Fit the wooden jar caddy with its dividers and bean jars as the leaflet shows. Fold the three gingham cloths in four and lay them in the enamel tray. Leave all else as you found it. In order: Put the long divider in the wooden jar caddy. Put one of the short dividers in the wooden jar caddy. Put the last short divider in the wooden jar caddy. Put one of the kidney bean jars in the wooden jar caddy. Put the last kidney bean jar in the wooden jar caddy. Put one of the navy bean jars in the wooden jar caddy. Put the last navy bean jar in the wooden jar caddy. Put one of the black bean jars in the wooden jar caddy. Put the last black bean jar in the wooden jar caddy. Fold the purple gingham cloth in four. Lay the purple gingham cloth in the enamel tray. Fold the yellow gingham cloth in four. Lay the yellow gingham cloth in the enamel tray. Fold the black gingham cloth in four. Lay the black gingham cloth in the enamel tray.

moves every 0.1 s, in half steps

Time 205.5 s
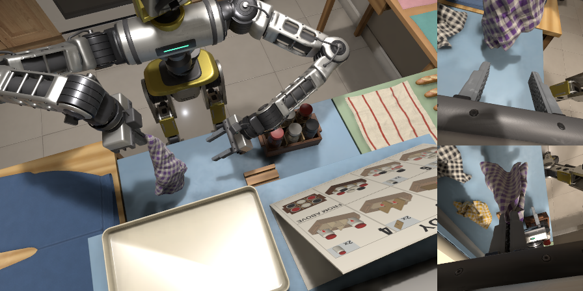C567 R447655318519598506485497599003e372621341 L484712334420555477472500596058e579678398

R496498499503524503500 L501498496499500504503
R496498499504524501500 L501498494499500504500
R496498499504526501500e498490510 L501498496497500503503
R496498499503526503500 L498498498497500505500
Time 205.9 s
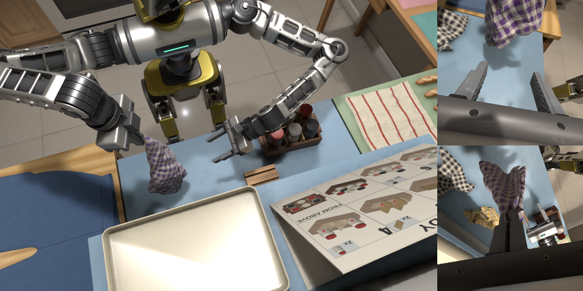C567 R446655318519598505505494600003e371619342 L484711333418553476472500596064e579679398

R498498500503526503500 L499498496499500506504
R498498500504526501500 L501498494499500504500
R497498497504524501500 L499498496499500504503
R496498499503524503500 L499498496499500504500
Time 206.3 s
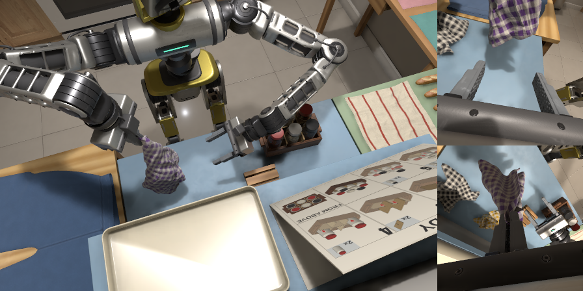C567 R445654318518598504524492597003e371618344 L484711332416549476472500596071e579681398

R496498499503526503500 L499498496499500504504
R496498499503526503500 L501498496499500504500
R496498499504526501500 L501498496499500504503
R498500500504526501500 L499500496499500504500
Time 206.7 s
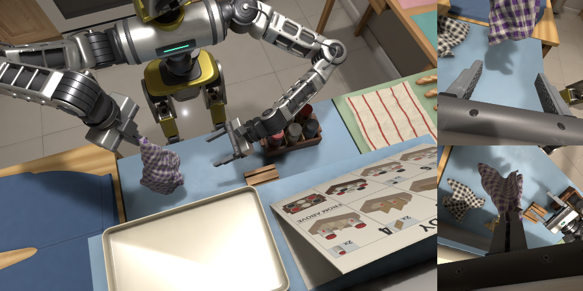C567 R445654318518598503543489590003e371617345 L484710331415547476472500596078e579682399

R496500499505524503500 L499498496499500504504
R496498499505524503500e502488509 L501498496499500504500
R498498498504526501500 L501498496497500503503
R498498500504526501500 L499498496499500506500
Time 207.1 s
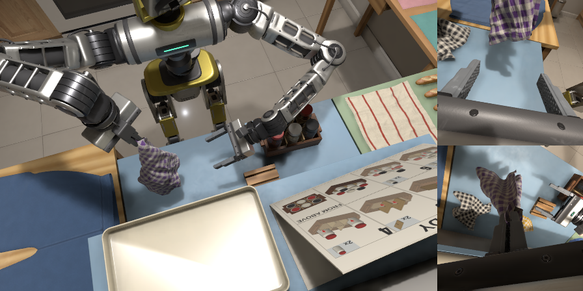C567 R444654317517598503560487579003e371615346 L484710330414544475472500596085e578683399

R496498499503524503500 L499498496499500506504
R496498499503524503500 L501498496499500504500
R496498499503526503500 L501498496499500504503
R496498499503526503500 L499500496499500504500
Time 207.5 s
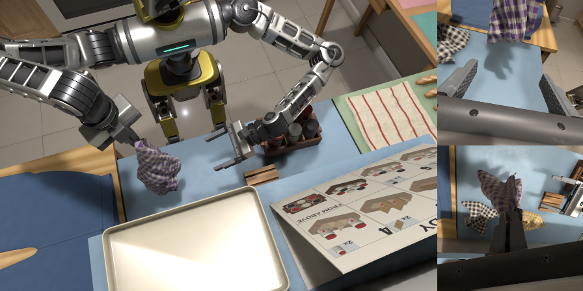C567 R443653317516599503574486565003e371614347 L484710329412540475473500596092e578685399

R496498499504526501500 L499498496499500504504
R496498499504526501500 L501498496499500504500
R496498499503524503500 L501498496497500503503
R496498499503524503500 L499498496497500503500
